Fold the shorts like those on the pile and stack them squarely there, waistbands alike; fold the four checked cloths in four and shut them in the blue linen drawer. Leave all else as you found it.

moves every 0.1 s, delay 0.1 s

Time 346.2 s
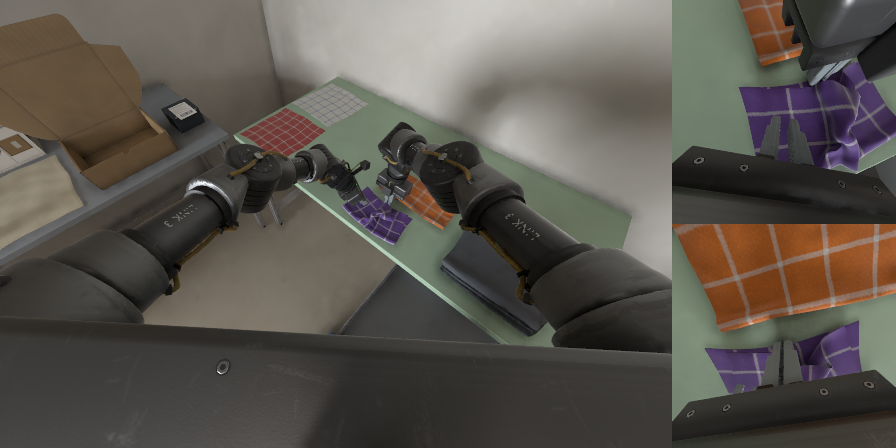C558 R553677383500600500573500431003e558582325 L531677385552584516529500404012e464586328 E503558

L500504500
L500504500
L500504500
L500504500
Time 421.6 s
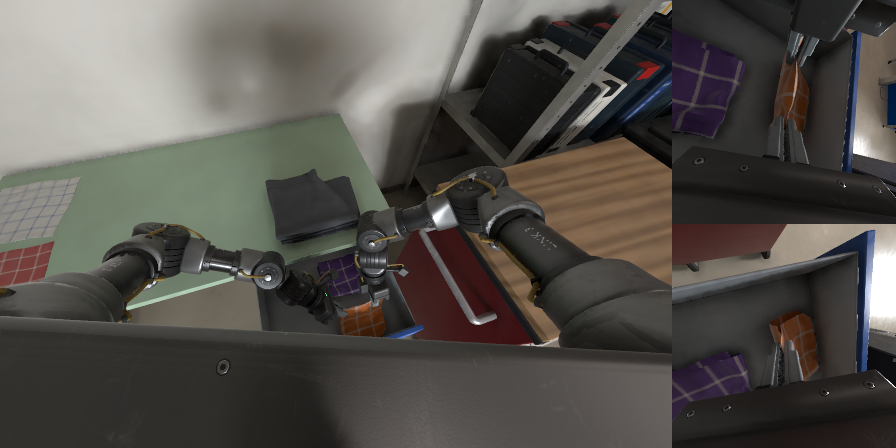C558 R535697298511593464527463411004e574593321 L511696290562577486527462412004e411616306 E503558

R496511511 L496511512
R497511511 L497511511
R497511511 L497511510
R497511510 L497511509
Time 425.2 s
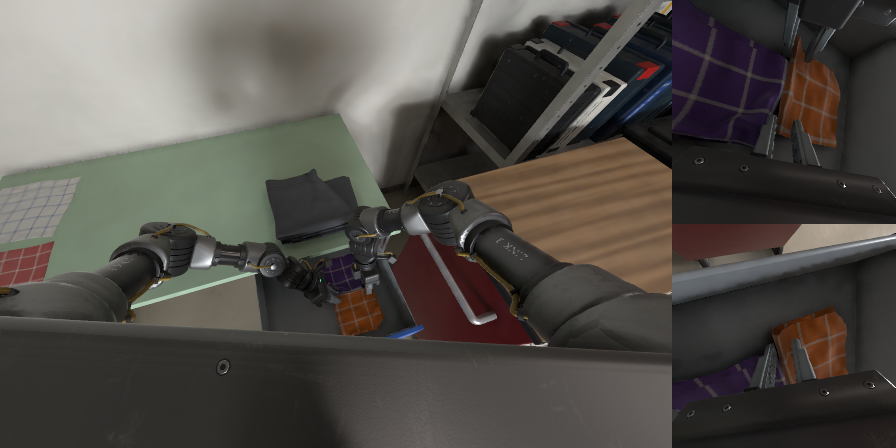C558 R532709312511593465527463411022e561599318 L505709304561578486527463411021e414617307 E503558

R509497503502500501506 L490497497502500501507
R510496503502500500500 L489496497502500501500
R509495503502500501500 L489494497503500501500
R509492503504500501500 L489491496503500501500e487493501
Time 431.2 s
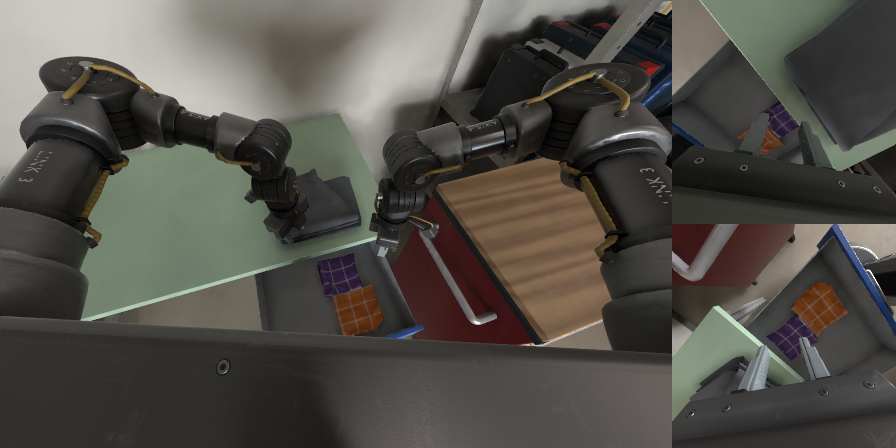C558 R536647324500600499476499403042e590553328 L476646335503600504549496587042e419554335 E503558

R498494501500504500500 L503494516498488502500
R498495501500504500508e498492500 L503494516498489501508e508492502
R498495501501503500500e496489501 L504495515498489501500e508490502
R499496501501502500500e496490501 L503496511498492501500e507491501
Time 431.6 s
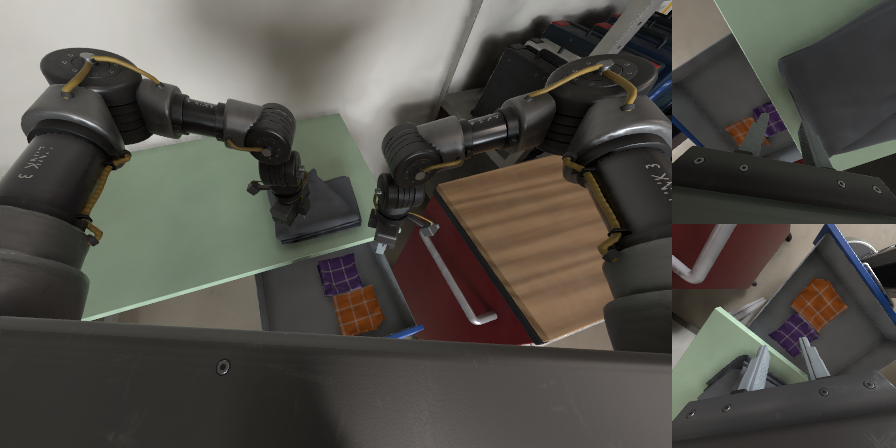C558 R535644324500600500471500404051e589549328 L477644341501600501534499594043e422550336 E503558

Le506494501
L500500501500499500500
hold
hold
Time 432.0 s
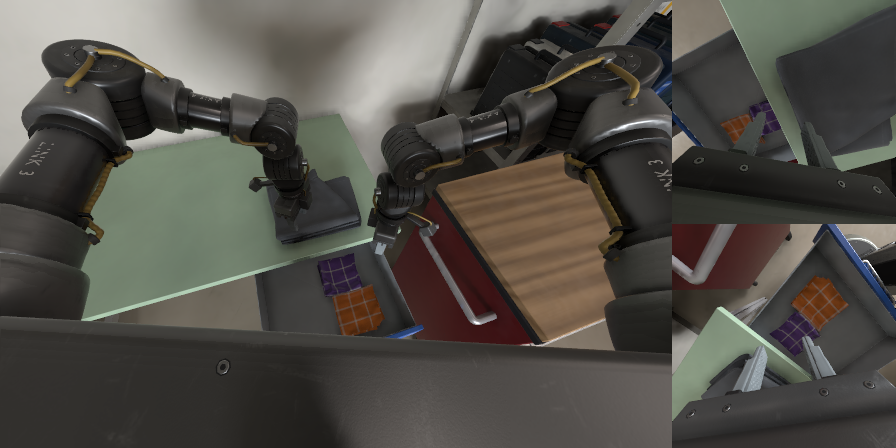C558 R535644325500600500470500405050e589549329 L478644342500600500531500595050e423550336 E503558

hold
hold
B498500503
B492500514
B485500531
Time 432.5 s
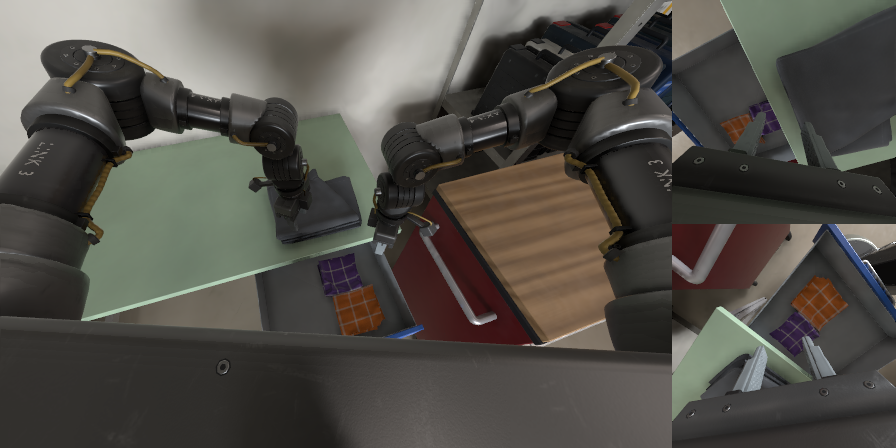C558 R535644324500600500470500405050e589549328 L478644342500600500531500595050e423550336 E503558

R497499497 L497498498 B477499546
R496498497 L496498497 B471498559
B466498566
B464498569
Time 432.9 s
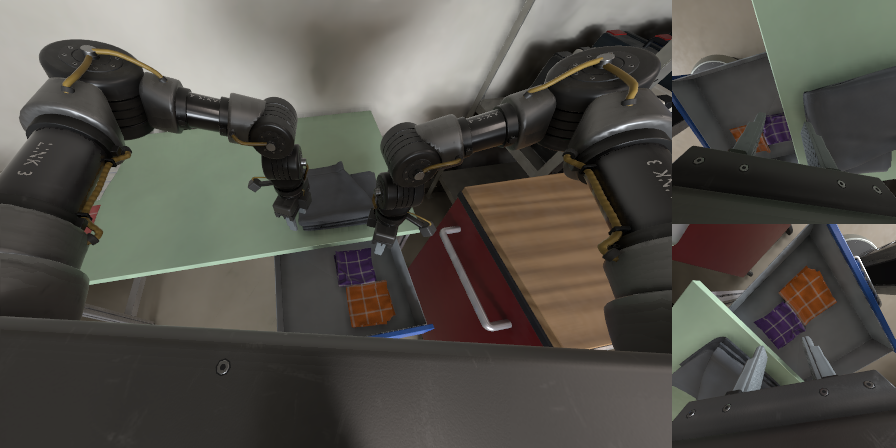C558 R534644324500600500470500405050e592549328 L477644342500600500531500595050e426550339 E503558

B465498568
L502500500 B466498567
B470498559
B475499548
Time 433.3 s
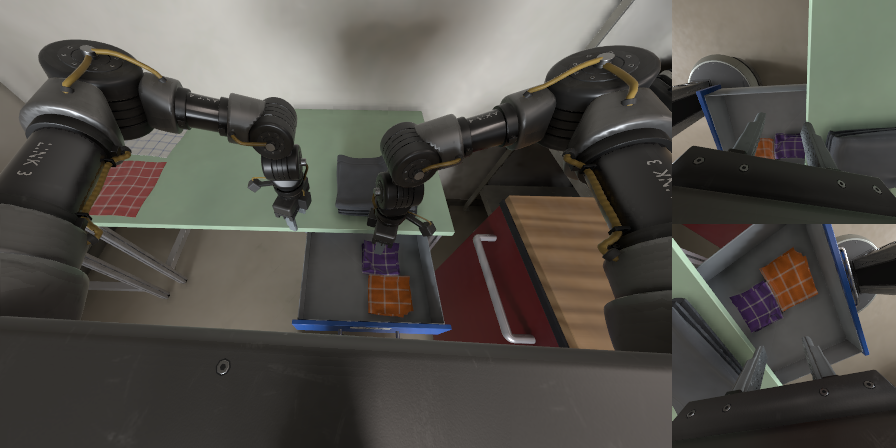C558 R534644325500600500470500405050e591549329 L477644342501600500531500595050e425550339 E503558

L501500501 B483499533
B491500517
B497500507
R503502502 L503501503 B500500506
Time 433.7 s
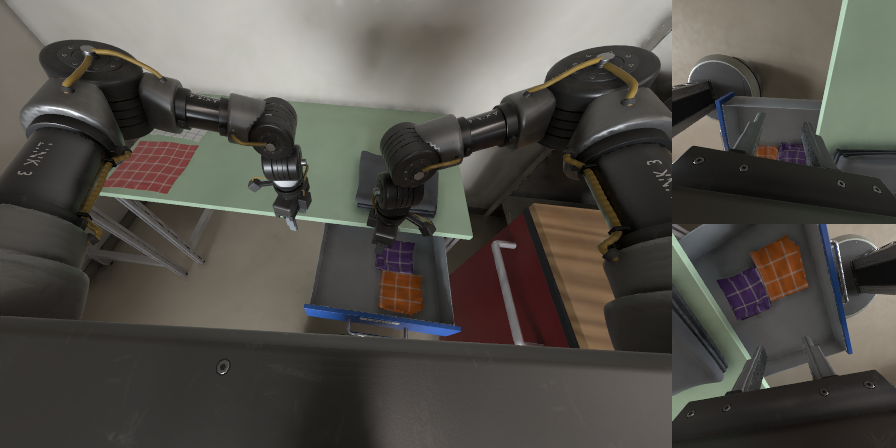C558 R535644325500600500470500405050e589549330 L478644343501600500531499595050e423550337 E503558

R502501501 B501500513
B500500522
R497499499 B500500529
B500500535
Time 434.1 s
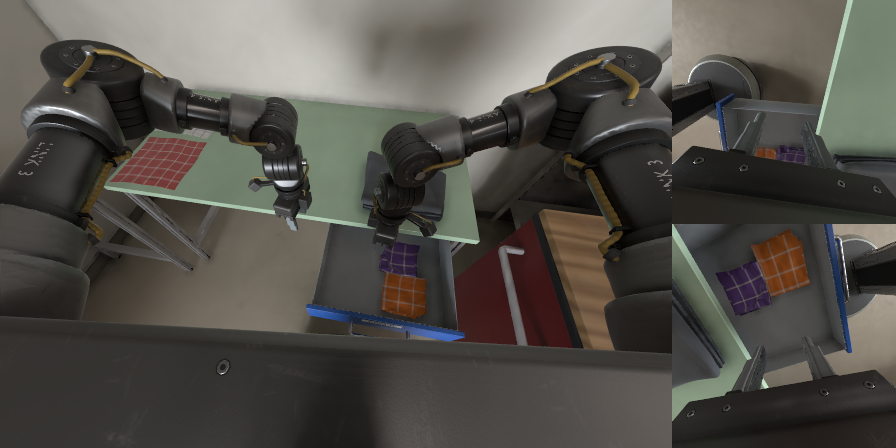C558 R534644324500600500470500405050e590549327 L478644343500600500531500595050e424550337 E503558

B500500541
L500500500 B500500547
B500500554
B500500559
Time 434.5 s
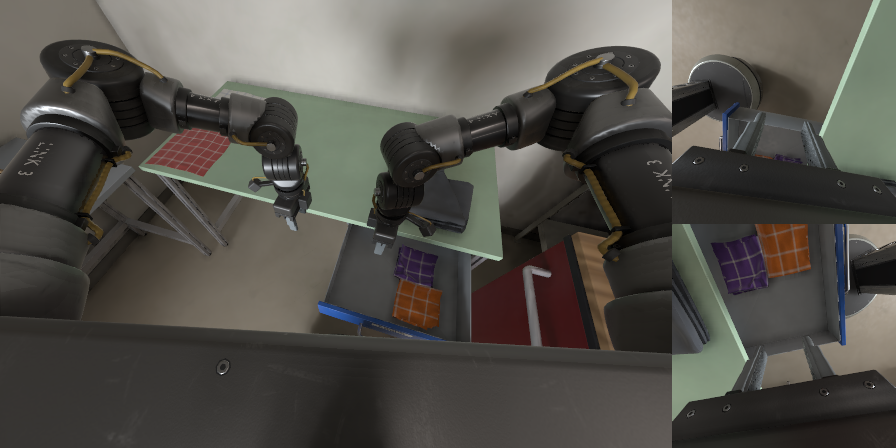C558 R534644324500600500470500405050e590549327 L477644342500600500531500595050e425550337 E503558

R498499499 B500500564
B500500568
B500500572
L500500499 B500500576
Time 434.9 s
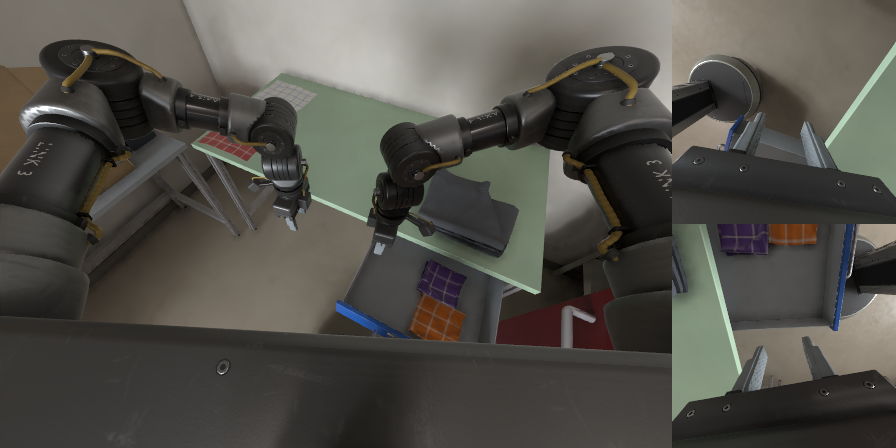C558 R534644324500600500470500405050e592549326 L478644342500600500531500595050e426550338 E503558

B500500578
B500500581
L499500500 B500500584
B500500584
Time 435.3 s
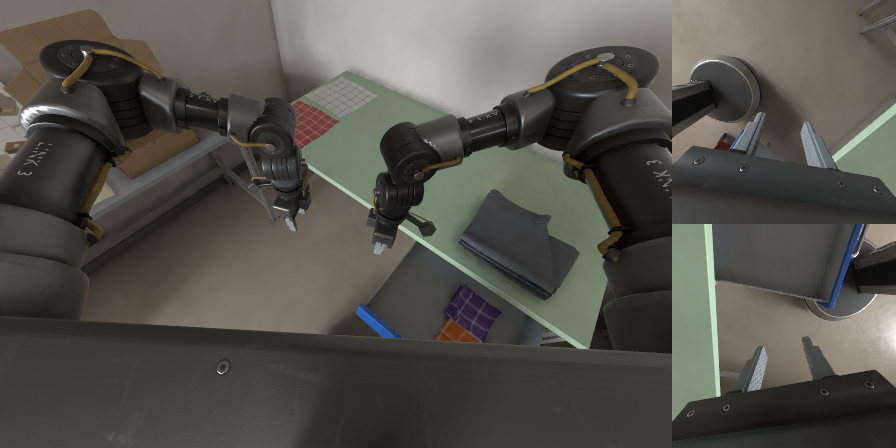C558 R534644324500600500470500405050e588549328 L477644342500600500531500595050e423550336 E503558

B500500585
B500500586
B500500586
B500500585
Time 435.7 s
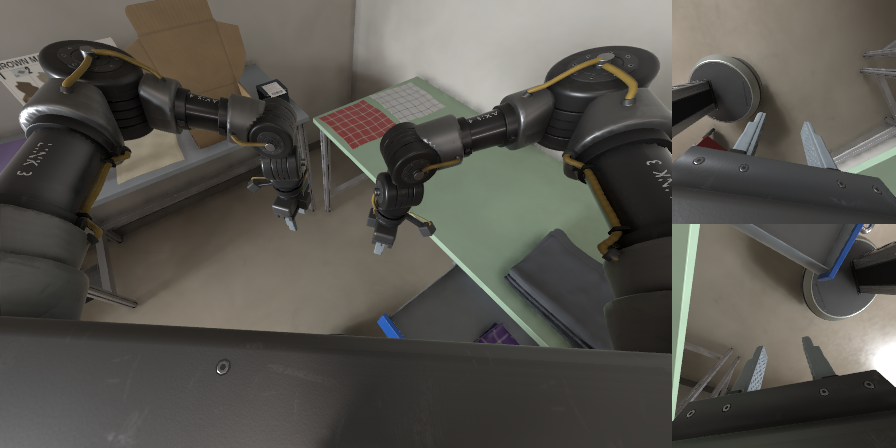C558 R534644324500600500470500405050e592549326 L477644342500600500531500595050e426550338 E503558

B500500582
B500500580
B500500577
B500500574
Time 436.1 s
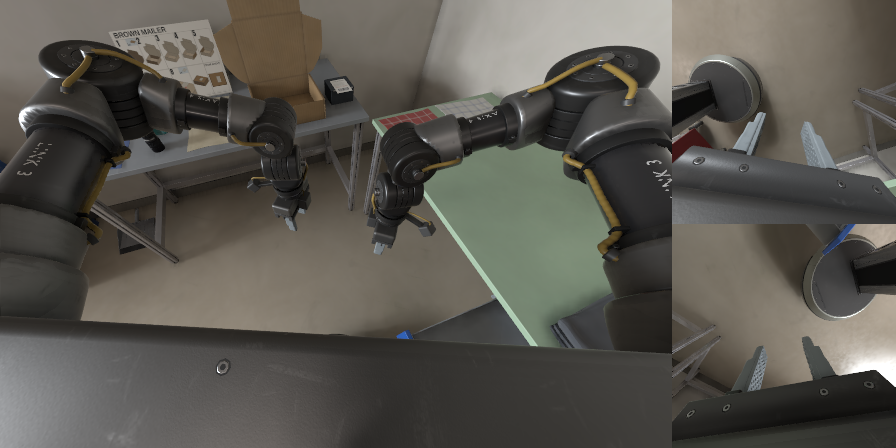C558 R534644324500600500470500405050e589549328 L477644342501600500531500595050e422550336 E503558

B500500569
B500500565
B500500560
B500500555
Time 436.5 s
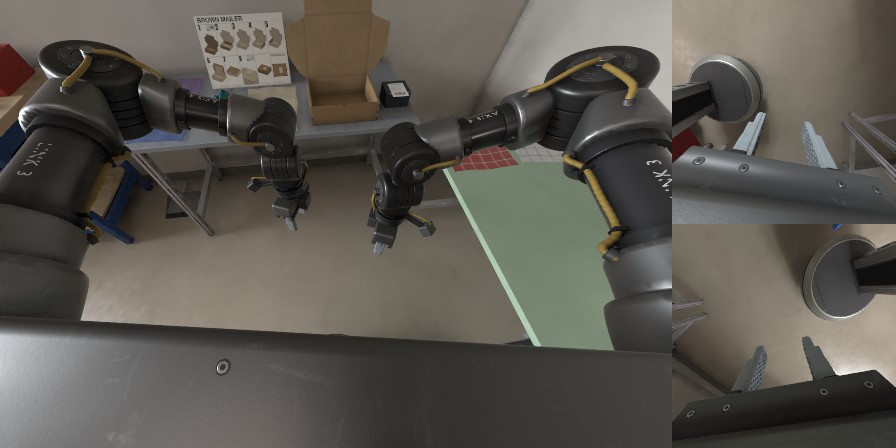C558 R534644324500600500470500405050e591549327 L477644342501600500531500595050e425550338 E503558

B500500549
L501499500 B500500544
B500500537
R501500500 B500500530
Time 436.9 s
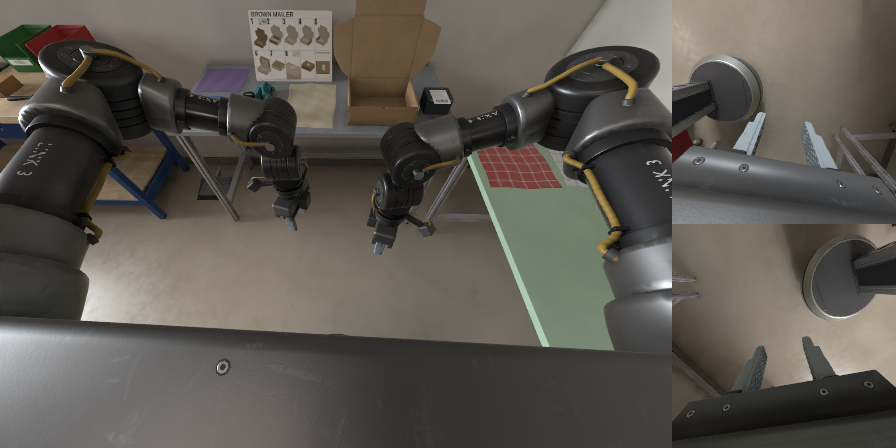C558 R534644324500600500470500405050e590549327 L477644343501600500531500595050e424550337 E503558

L502500499 B500500523
B500500516
R502500499 L502500500 B500500510
B501500503
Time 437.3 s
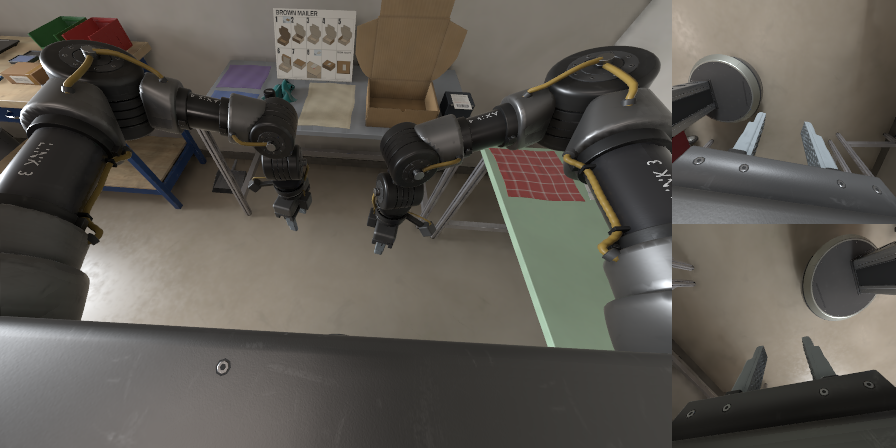C558 R534644325500600500470500405050e589549328 L478644342501600500531500595050e423550336 E503558

R501500500 B505500496
B511500489
B518499483
B525499477
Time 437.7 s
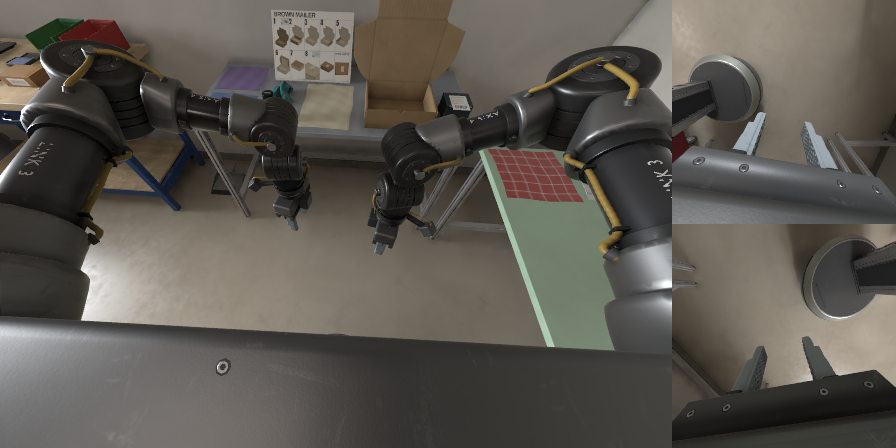C558 R535644325500600500470500405050e588549329 L478644343501600500531499595050e423550335 E503558

B532499473
R501500501 B539499468
R501500501499501500500 L501501501 B544498462
B550498457
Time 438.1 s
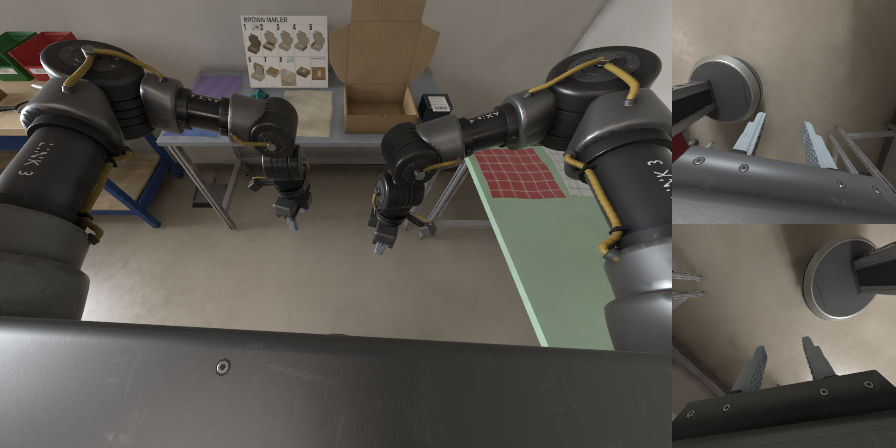C558 R535644325500600500470500405050e590549329 L478644343501600500531500595050e424550336 E503558

L502500501 B554498454
B558497451
L501500501 B562497446
B565496444
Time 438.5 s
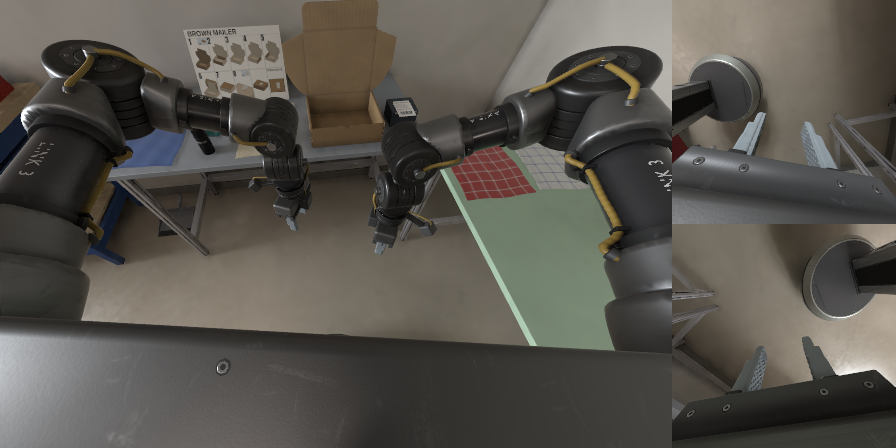C558 R535644324500600499469500405050e587549327 L478644343501600500531500595050e421550331 E503558

B568496441
B570496441
B570496441
B571495438
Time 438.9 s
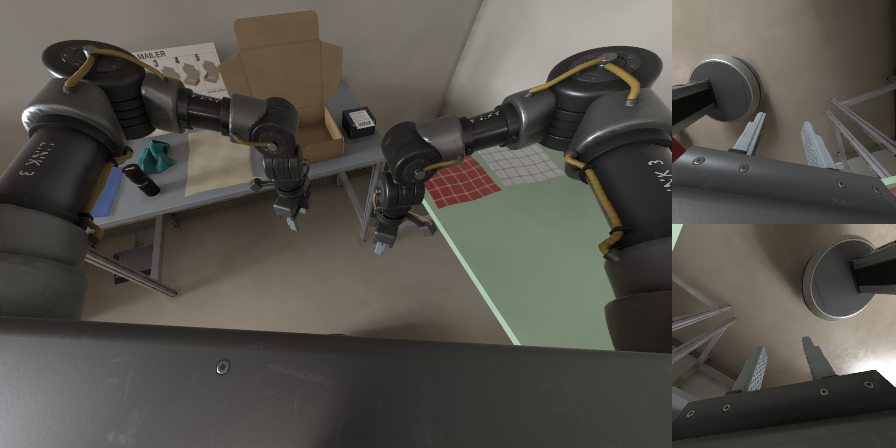C558 R535644324500600499469499405050e589549328 L478644343501600500531500595050e424550336 E503558

R501500499 B570496439
B570496442
B568496442
B567496442
